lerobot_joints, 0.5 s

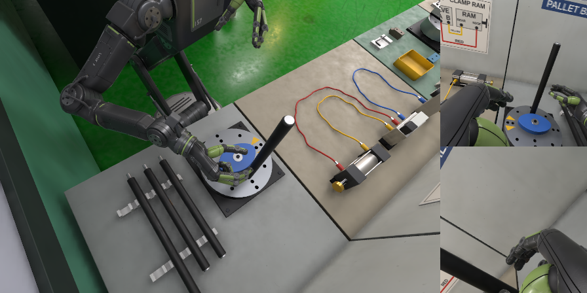R joints 6 62 -1 112 -130 20 -72, 551 -327 206, 61 79 -4, 79 -61 -9, 35, tips 15 22 124, 24 72 125, 6 72 125, -10 41 64, -22 39 58. L joints 110 12 -70 137 58 -96 149, 306 -106 316, 21 -73 -65, -98 -17 -12, 96, tips 15 12 123, 21 -106 124, 4 -106 125, -13 -107 122, -28 -104 102. Torso joints 381. Base. Camera 609 -558 721, -23 38 -90, 73 68 10
{"right_j1.pos": 5.9, "right_j2.pos": 62.4, "right_j3.pos": -1.2, "right_j4.pos": 112.4, "right_j5.pos": -130.2, "right_j6.pos": 20.3, "right_j7.pos": -71.7, "right_grip.pos": 36, "right_thumb_x.pos": 14.5, "right_thumb_y.pos": 22.1, "right_thumb_z.pos": 124.1, "right_index_x.pos": 23.8, "right_index_y.pos": 71.7, "right_index_z.pos": 125.4, "right_middle_x.pos": 6.3, "right_middle_y.pos": 71.7, "right_middle_z.pos": 125.1, "right_ring_x.pos": -10.1, "right_ring_y.pos": 40.9, "right_ring_z.pos": 64.3, "right_little_x.pos": -21.9, "right_little_y.pos": 39.4, "right_little_z.pos": 58.3, "left_j1.pos": 110.4, "left_j2.pos": 12.2, "left_j3.pos": -69.8, "left_j4.pos": 137.2, "left_j5.pos": 58.0, "left_j6.pos": -96.3, "left_j7.pos": 148.9, "left_grip.pos": 100, "left_thumb_x.pos": 15.0, "left_thumb_y.pos": 12.0, "left_thumb_z.pos": 123.1, "left_index_x.pos": 21.1, "left_index_y.pos": -105.7, "left_index_z.pos": 124.2, "left_middle_x.pos": 4.0, "left_middle_y.pos": -106.2, "left_middle_z.pos": 125.3, "left_ring_x.pos": -12.6, "left_ring_y.pos": -106.9, "left_ring_z.pos": 121.5, "left_little_x.pos": -28.1, "left_little_y.pos": -104.4, "left_little_z.pos": 102.2, "t1.pos": 380.7, "forward.pos": 0.0, "left.pos": 0.0, "turn_left.pos": 0.0}

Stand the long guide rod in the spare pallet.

{"right_j1.pos": 7.2, "right_j2.pos": 70.5, "right_j3.pos": 0.7, "right_j4.pos": 112.2, "right_j5.pos": -129.2, "right_j6.pos": 41.7, "right_j7.pos": -64.4, "right_grip.pos": 37, "right_thumb_x.pos": 14.6, "right_thumb_y.pos": 21.5, "right_thumb_z.pos": 124.2, "right_index_x.pos": 23.8, "right_index_y.pos": 71.6, "right_index_z.pos": 125.4, "right_middle_x.pos": 6.3, "right_middle_y.pos": 72.3, "right_middle_z.pos": 125.2, "right_ring_x.pos": -10.1, "right_ring_y.pos": 39.9, "right_ring_z.pos": 66.2, "right_little_x.pos": -21.0, "right_little_y.pos": 39.5, "right_little_z.pos": 59.2, "left_j1.pos": 110.3, "left_j2.pos": 12.3, "left_j3.pos": -69.8, "left_j4.pos": 137.2, "left_j5.pos": 58.0, "left_j6.pos": -96.2, "left_j7.pos": 148.8, "left_grip.pos": 100, "left_thumb_x.pos": 15.0, "left_thumb_y.pos": 12.0, "left_thumb_z.pos": 123.1, "left_index_x.pos": 21.1, "left_index_y.pos": -105.6, "left_index_z.pos": 124.2, "left_middle_x.pos": 4.0, "left_middle_y.pos": -106.2, "left_middle_z.pos": 125.3, "left_ring_x.pos": -12.6, "left_ring_y.pos": -106.9, "left_ring_z.pos": 121.5, "left_little_x.pos": -28.1, "left_little_y.pos": -104.4, "left_little_z.pos": 102.2, "t1.pos": 380.7, "forward.pos": 0.1, "left.pos": 0.1, "turn_left.pos": 0.0}
